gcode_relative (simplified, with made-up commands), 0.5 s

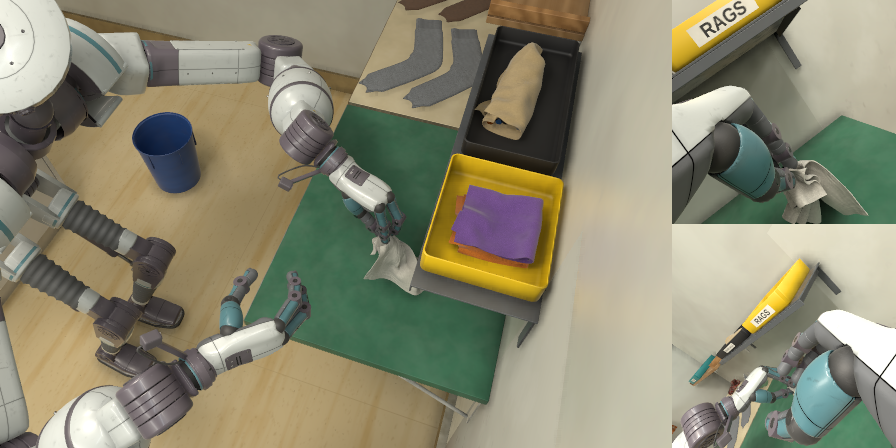R 708 -154 1101, -16 97 -17, 99 16 1, 49, tips 21 23 153, 30 93 155, 5 93 154. L 840 94 953, 43 -12 -90, -86 23 -45, 0, tips 20 -45 154, 31 -63 155, 6 -62 155. Base. Camera 962 -535 1918, -19 53 -83, 95 32 -1

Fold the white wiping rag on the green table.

T2 G91 G1 X-26.4 Y27.3 Z48.3 A0.1 B-0.6 C-1.4 S0.0
